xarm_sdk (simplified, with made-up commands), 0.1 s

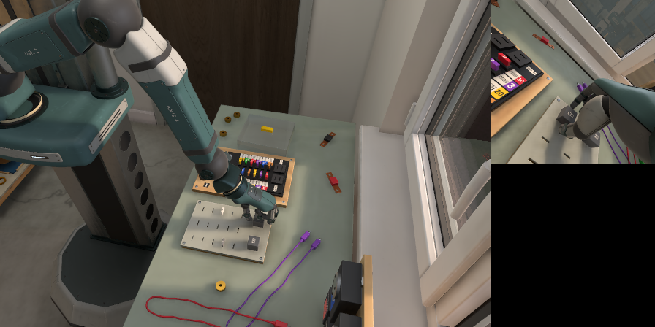R 45 574 736, 0 0 -100, 0 100 0, 25, tips 14 19 125, 15 74 125, 6 43 74. Base. Camera 579 660 1533, -66 -15 -73, -22 98 -1
arm.set_servo_cartesian([44.8, 574.4, 736.5, -179.8, 0.0, 180.0])
arm.set_gripper_position(218)
arm.move_thumb(14.4, 19.4, 124.9)
arm.move_index(14.9, 74.5, 125.1)
arm.move_middle(6.1, 43.4, 74.3)
base.move(0.0, 0.0, 0.0)

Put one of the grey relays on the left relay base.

arm.set_servo_cartesian([44.9, 574.3, 736.7, -179.8, -0.1, 180.0])
arm.set_gripper_position(138)
arm.move_thumb(14.4, 27.4, 123.9)
arm.move_index(14.9, 70.5, 125.0)
arm.move_middle(6.5, 43.5, 74.4)
base.move(0.1, 0.0, 0.0)
